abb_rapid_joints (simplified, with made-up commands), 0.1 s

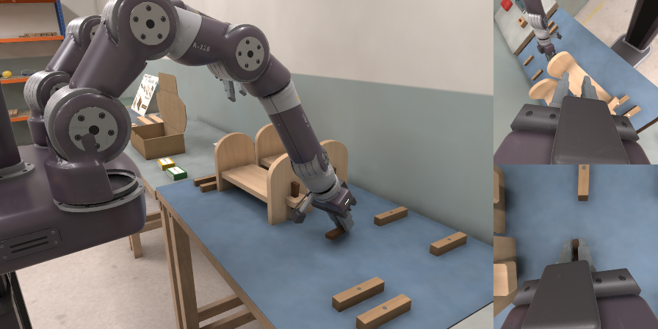R joints 2 36 59 57 -40 -7 32, 589 -188 33, 54 6 -84, 13 -99 1, 14. L joints 14 42 19 48 -143 -100 12, 516 162 316, -28 -68 -68, -56 69 -46, 27. Torso joints 763. Base. Camera -19 -761 476, 49 81 -33, 85 -53 -5
T_ROB_R: MoveAbsJ [1.8,36.4,58.8,57.0,-40.0,-6.7,31.8], v10, fine, tool0;
T_ROB_R: g_MoveTo 14.0;
T_ROB_L: MoveAbsJ [13.6,42.4,19.0,48.4,-142.9,-99.9,11.7], v10, fine, tool0;
T_ROB_L: g_MoveTo 27.1;
Set_torso [763.4];
Set_base [0.0,0.0,0.0];

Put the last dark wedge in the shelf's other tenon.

T_ROB_R: MoveAbsJ [1.6,28.4,61.0,61.7,-44.0,-9.2,26.8], v400, fine, tool0;
T_ROB_R: g_MoveTo 10.0;
T_ROB_L: MoveAbsJ [13.6,42.3,19.1,48.5,-142.9,-99.9,11.6], v10, fine, tool0;
Set_base [0.0,-0.1,0.0];
